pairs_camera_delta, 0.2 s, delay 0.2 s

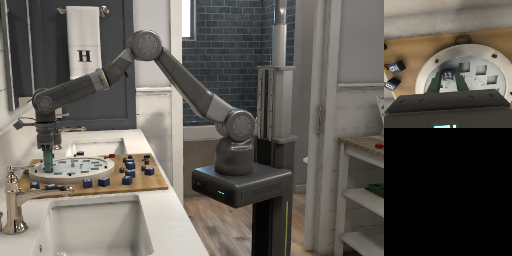R -479 129 1366, 0 98 17, -21 -17 96, 33. Base. Camera 1315, 0 -98 -17

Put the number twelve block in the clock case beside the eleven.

position x=+7 y=-21 z=-9 rotation rx=+0.0 ry=-0.5 rz=-0.2 | base forward=+0 left=+0 turn_left=+0.0
